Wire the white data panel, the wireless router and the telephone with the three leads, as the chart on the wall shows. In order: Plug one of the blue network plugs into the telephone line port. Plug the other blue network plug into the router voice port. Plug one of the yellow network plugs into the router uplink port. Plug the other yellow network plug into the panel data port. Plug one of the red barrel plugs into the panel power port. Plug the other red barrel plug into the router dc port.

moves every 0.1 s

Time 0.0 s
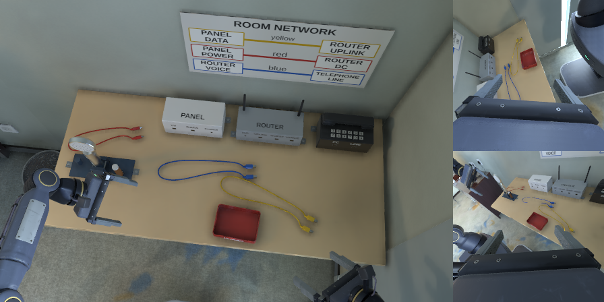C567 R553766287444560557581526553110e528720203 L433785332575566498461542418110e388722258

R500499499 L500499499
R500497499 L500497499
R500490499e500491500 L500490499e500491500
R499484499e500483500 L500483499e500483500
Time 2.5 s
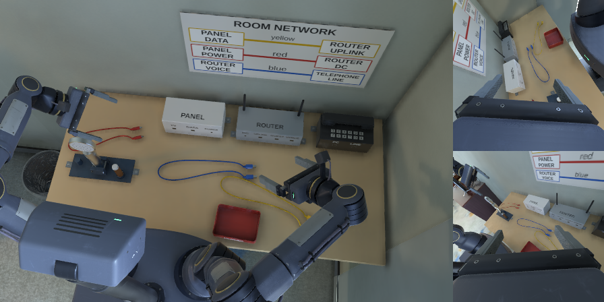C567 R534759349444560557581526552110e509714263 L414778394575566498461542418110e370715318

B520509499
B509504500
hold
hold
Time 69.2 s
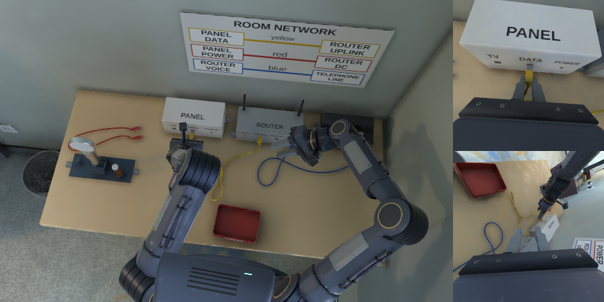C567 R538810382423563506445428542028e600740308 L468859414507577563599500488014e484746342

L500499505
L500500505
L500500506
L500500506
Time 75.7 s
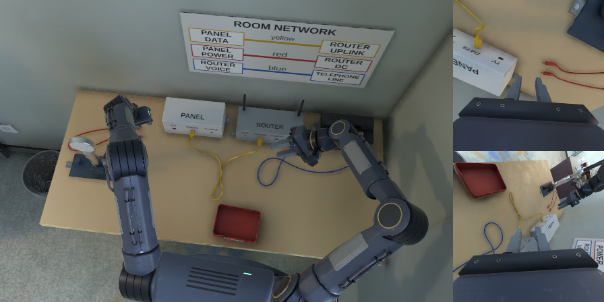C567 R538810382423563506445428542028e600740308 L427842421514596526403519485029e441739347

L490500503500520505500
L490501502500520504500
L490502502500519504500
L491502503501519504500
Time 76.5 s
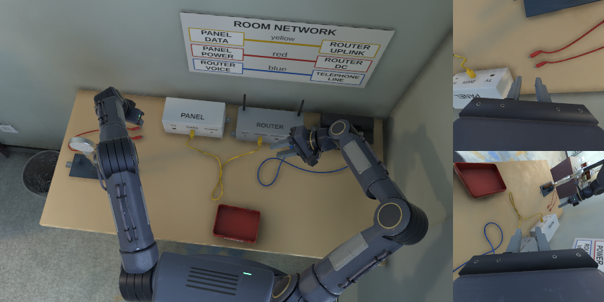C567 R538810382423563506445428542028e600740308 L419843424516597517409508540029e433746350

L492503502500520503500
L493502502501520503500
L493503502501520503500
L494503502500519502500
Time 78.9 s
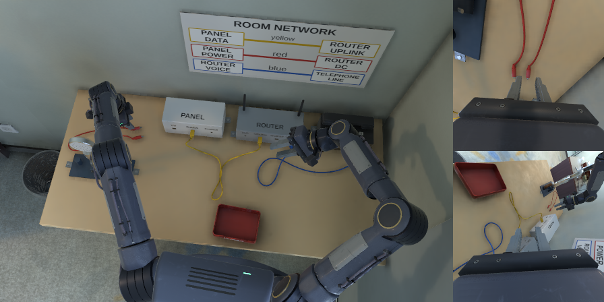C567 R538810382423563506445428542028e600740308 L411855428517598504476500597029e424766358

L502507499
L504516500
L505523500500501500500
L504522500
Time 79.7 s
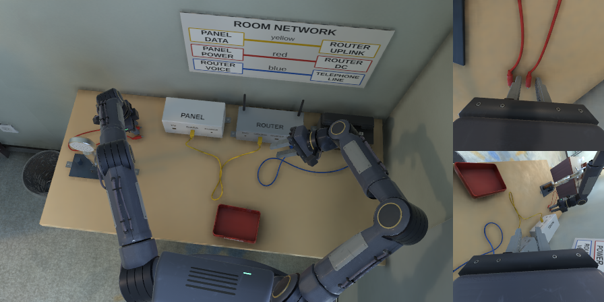C567 R538810382423563506445428542028e600740308 L414867429517598504477500597029e424773360

L500500499
L500499499501500500471
L500499499
L500499499500500500500
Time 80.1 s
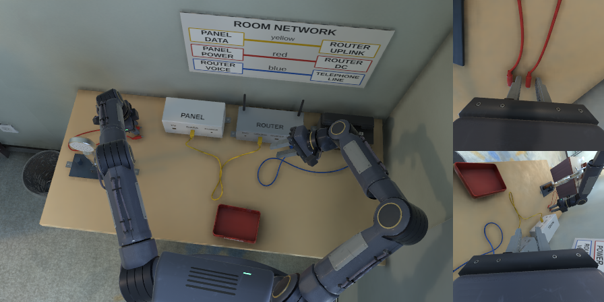C567 R538810382423563506445428542028e600740308 L414868429517598504477500597029e424772360

hold
hold
hold
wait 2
L501487494
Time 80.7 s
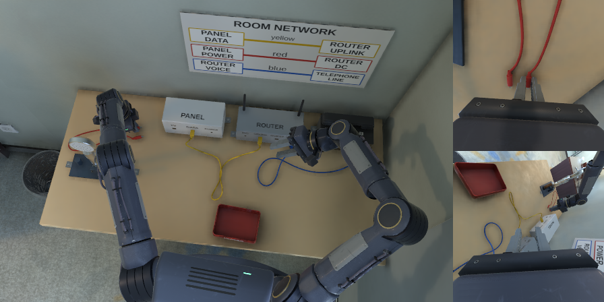C567 R538810382423563506445428542028e600740308 L414868429517598504477500597010e424773360

L503475488500499500500
L512469483500494501500
L522473480499488501500
L529479481499483501500e525463489
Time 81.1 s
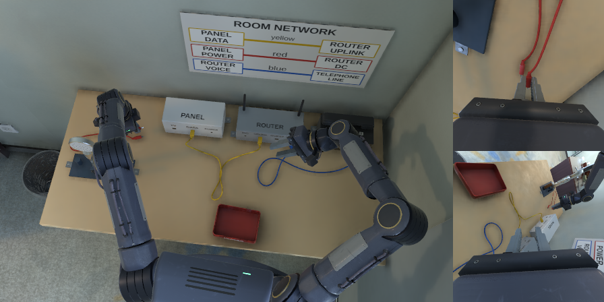C567 R538810381423563506445428542028e600740308 L418858423516599505469500595010e427758356

L532484483499482501500
L536488485499481501500
L538489486499481501500
L541491486499481501500
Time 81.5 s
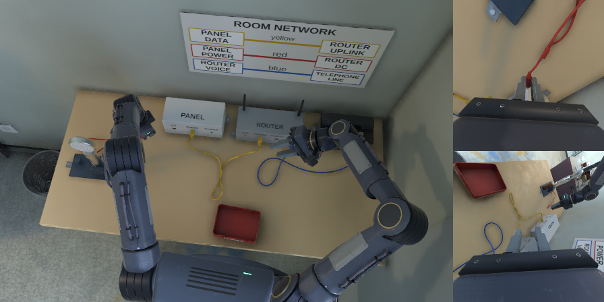C567 R538810382423563506445428542028e600740308 L433852417513599508444500583010e439746351

L544492487500481501500
L546494488500481500500
L546496489500481500500
L546498490500481500500
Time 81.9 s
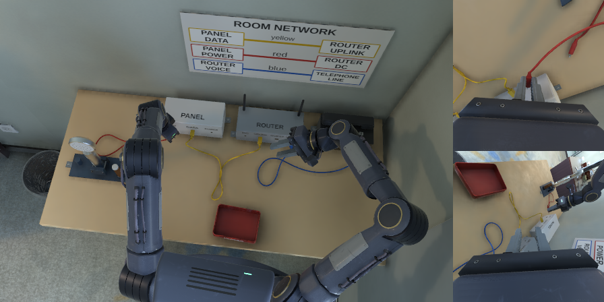C567 R538810382423563506445428542028e600740308 L451850412509599511424500565010e453740347

L545500491500481500500e542498491
L543501493501481500500
L540503494501481500500
L538505496501481499500
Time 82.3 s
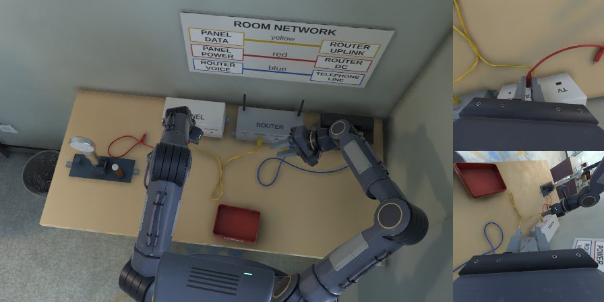C567 R538810382423563506445428542028e600740308 L470851409505599514409499542010e469739343

L533506498501481499500
L529508500501482499500
L524509502502484499500
L517512504501489499500
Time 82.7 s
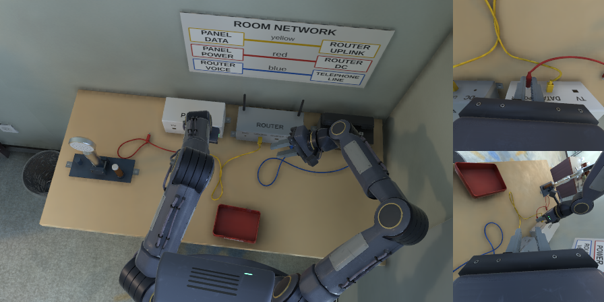C567 R538810382423563506445428542028e600740308 L482854409502599516402500517010e481744341

L512513506501494499500
L506510504
hold
hold
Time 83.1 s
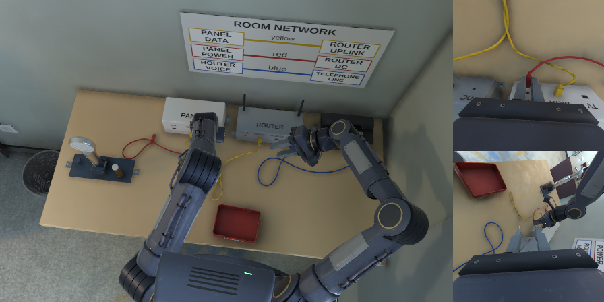C567 R538810382423563506445428542028e600740308 L485858411502598517401500512010e484748342

L499499499500499500500
hold
hold
hold
hold
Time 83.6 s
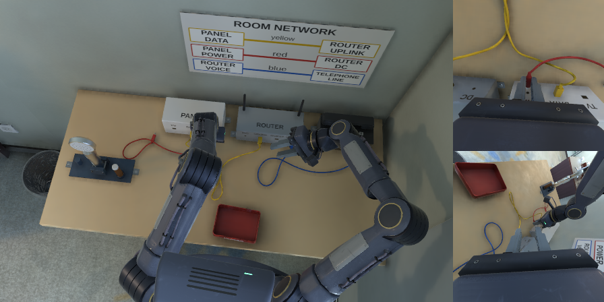C567 R538810382423563506445428542028e600740308 L485858411502598517401500511010e485748342

L498500499
hold
hold
L499499499
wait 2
L499499500
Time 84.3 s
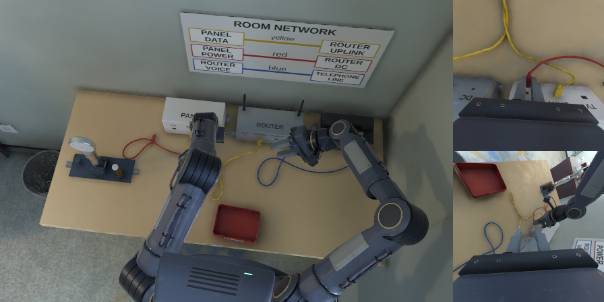C567 R538810382423563506445428542028e600740308 L485858411502598517401500511010e484748342

L499498502
L499498504
L499499505
L500500505
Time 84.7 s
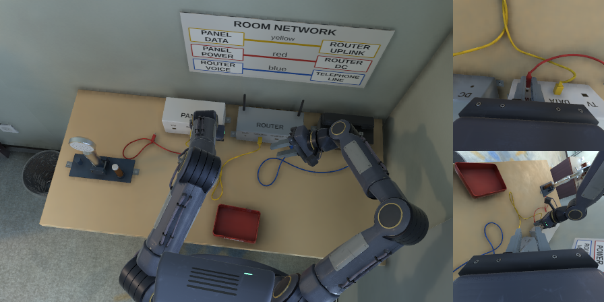C567 R538810382423563506445428542028e600740308 L485858413502598517401500511010e484749343

L500499505
L500499504
L500499504
L499499505
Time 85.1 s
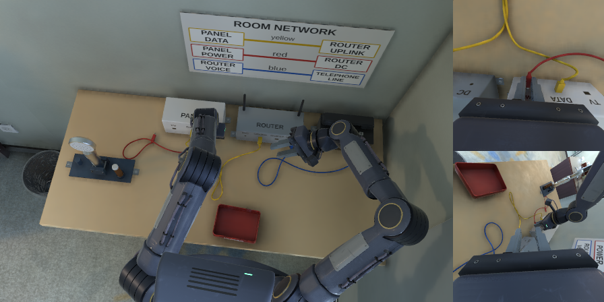C567 R538810381423563506445428542028e600740308 L486858415502599517401500511010e484750344

L499499506
L499499507
L500499508
L500500508
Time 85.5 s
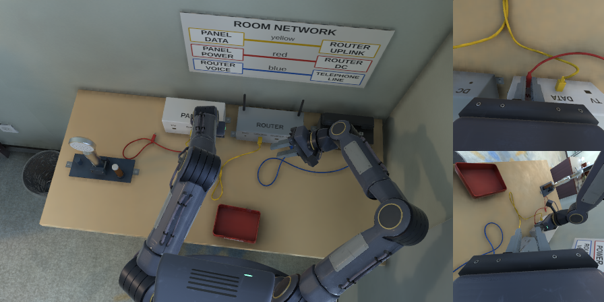C567 R538810381423563506445428542028e600740308 L486858416502599515401500511010e484751345

L499500508502500500500
hold
hold
L499499502501500500500
L499499500500500500519
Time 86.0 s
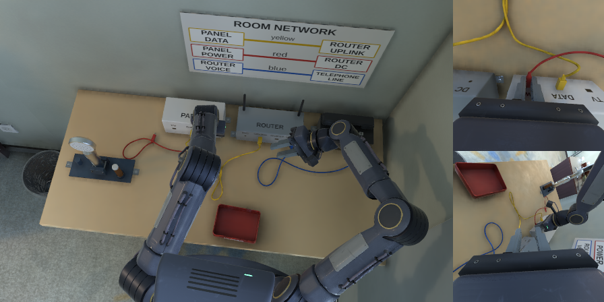C567 R538810381423563506445428542028e600741308 L486858417502599516401500512010e484752345

hold
hold
hold
L499497497
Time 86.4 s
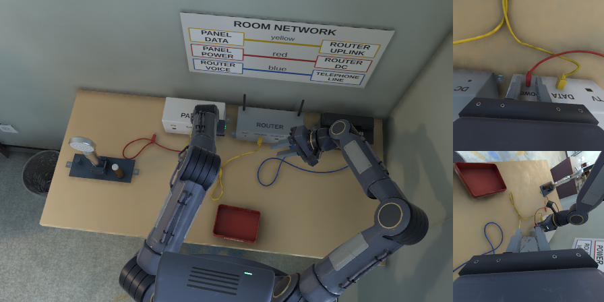C567 R538810382423563506445428542028e600740308 L486858417502599516401500512029e484752346

L499488493
L496477488e502484488
L486470485500501500500e495476485
L474470483500503500500
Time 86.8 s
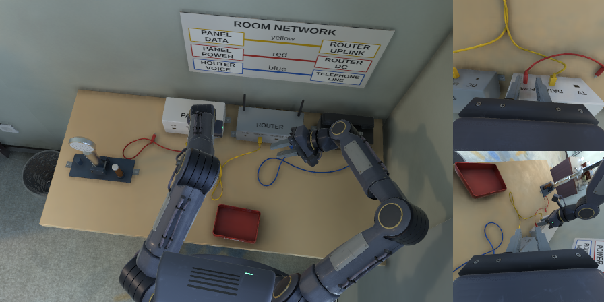C567 R538810381423563506445428542028e600740308 L482849412502599516401500512029e483745341

L461474487500504500500
L453480492500504500500
L449486498500504500500
L448491501500504500500
